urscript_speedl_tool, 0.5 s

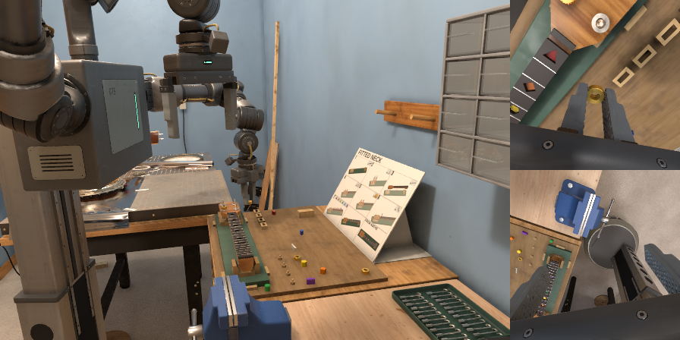R -92 74 646, 0 100 0, -73 0 -68, 110. L -38 408 1244, 1 100 0, 80 0 60, 19. Base. Camera 1417, -1 23 97, 100 4 0

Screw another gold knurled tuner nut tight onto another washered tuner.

speedl(in_tool([0.000, 0.000, 0.000, 0.00, 0.00, 0.00]), a=5) # right
rq_move(0) # right
speedl(in_tool([0.197, -0.024, -0.008, 0.01, 0.00, -1.19]), a=5) # left
rq_move(255) # left
set_base([0.000, 0.000, 0.000])
